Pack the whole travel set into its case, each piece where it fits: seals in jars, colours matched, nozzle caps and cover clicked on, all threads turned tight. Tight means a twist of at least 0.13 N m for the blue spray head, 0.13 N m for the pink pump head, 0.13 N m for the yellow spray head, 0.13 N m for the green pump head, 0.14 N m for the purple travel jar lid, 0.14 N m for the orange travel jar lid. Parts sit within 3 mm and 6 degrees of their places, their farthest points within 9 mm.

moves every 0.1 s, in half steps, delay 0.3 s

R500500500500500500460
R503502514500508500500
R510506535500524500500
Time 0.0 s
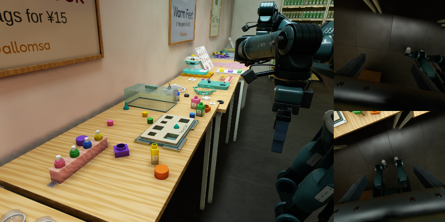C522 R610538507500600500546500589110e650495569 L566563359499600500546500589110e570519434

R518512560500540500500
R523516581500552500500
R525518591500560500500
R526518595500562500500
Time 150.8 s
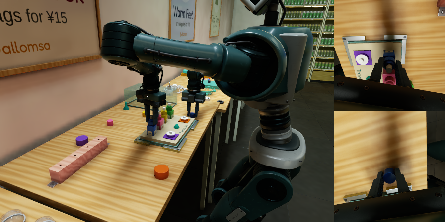C522 R537609505500600499592500462027e583534560 L488591447501600501426500567027e476511376

L501504502500612500500
L501504502502612499500
L501504502502610499500
L501504502502610499500e499504498
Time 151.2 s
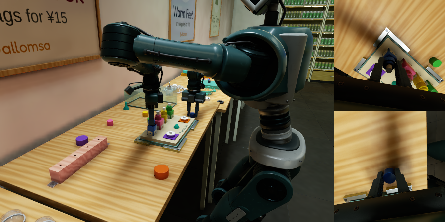C522 R537609505500600499592500462027e583534560 L488591447501600501500499600027e476512376

L501504502502610499500
L503504501503610501500
L503504501503602501500e501498502
L502504499500566500500
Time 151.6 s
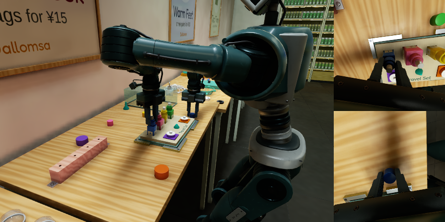C522 R537609505500600499592500462027e583534560 L488591447502600501574498567027e476513376

hold
hold
hold
L500502500499500498510
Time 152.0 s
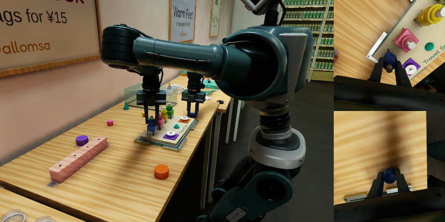C522 R537609505500600499592500462027e583534560 L488591447501600501600499504027e476513376

L498500501498492496508
L498500501498454496500
L500500500497412499500
L503500501498392501500
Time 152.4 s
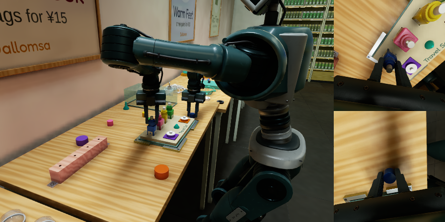C522 R537609505500600499592500462027e583534560 L488591447502600501600498503027e476513376

L503500501498390501500e500496500
L498500501498390501500
L498500501498390501500e501492502
L500502500498390501500
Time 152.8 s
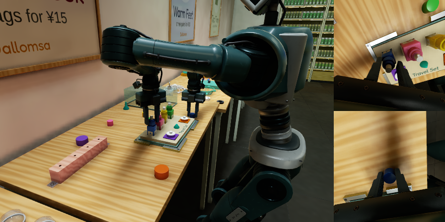C522 R537609505500600499592500462027e583534560 L488591447503600500577497563035e476514376

L500500500498392501500
L500500500497392499500e500496500
L500500500498390501500
L500500500498390501500e501490502
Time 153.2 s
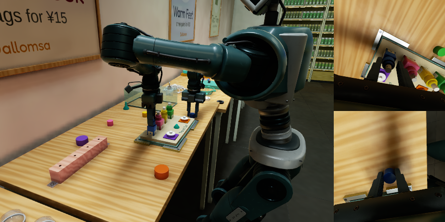C522 R537609505500600499592500462027e583534560 L488591447503600500505500600035e476512377

L500500500498390501500
L500500500498390501500
L500500500498390501500e501494502
L500500500498390501500
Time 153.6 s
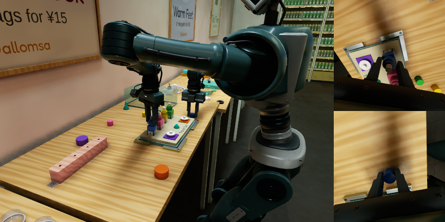C522 R537609505500600499592500462027e583534560 L488591447503600500429502570035e476511377

L500500500498390501500
L500502500498390501500e502492504
L500500500498390501500
L500498500498390501500
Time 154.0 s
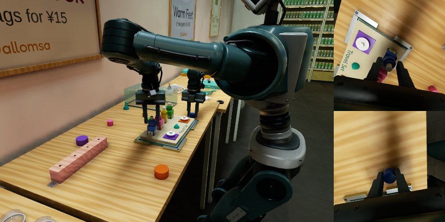C522 R537609505500600499592500462027e583534560 L488591447503600500400503495035e476510378

L500500500498390501500e501492502
L500502500497390499500
L500500500497392499500
L498500501498392501500e502490504
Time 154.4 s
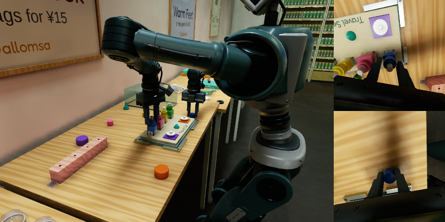C522 R537609505500600500592500462027e583534560 L488591447503600501438502422035e476509378

L498500501498390501500
L500500500498390501500
L500500500498390501500e503486505
L500500500498390501500
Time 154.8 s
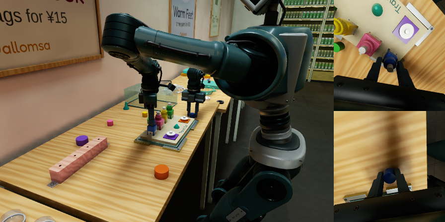C522 R537609505500600499592500462027e583534560 L488591447503600501516500401035e477507379

L500500500497398499500
L500500500497438499500
L500500500498478501500
L500500500500496500500
